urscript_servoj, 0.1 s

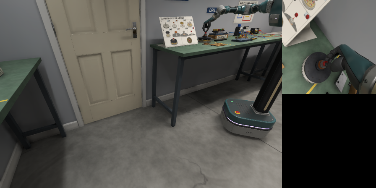R joints 79 78 -80 111 56 -69 59, 534 -367 969, 0 0 -100, 94 -35 0, 2, tips 14 38 125, 23 55 125, 6 56 125, -10 40 66, -21 39 59. Torso joints 677. Base. Camera 701 1440 1100, 29 -82 -50, -95 -32 -2
servoj([1.3771, 1.3664, -1.3897, 1.9367, 0.9821, -1.2049, 1.0232])
rq_move(248)
set_thumb([0.014, 0.038, 0.125])
set_index([0.023, 0.055, 0.125])
set_middle([0.006, 0.056, 0.125])
set_ring([-0.010, 0.040, 0.066])
set_little([-0.021, 0.039, 0.059])
set_torso([0.677])
set_base([0.000, 0.000, 0.0000])

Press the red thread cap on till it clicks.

servoj([1.3587, 1.3625, -1.3984, 1.9290, 0.9671, -1.1851, 1.0327])
set_thumb([0.015, 0.038, 0.125])
set_middle([0.007, 0.056, 0.126])
set_ring([-0.010, 0.041, 0.066])
set_little([-0.021, 0.039, 0.060])
set_base([0.000, 0.000, 0.0001])
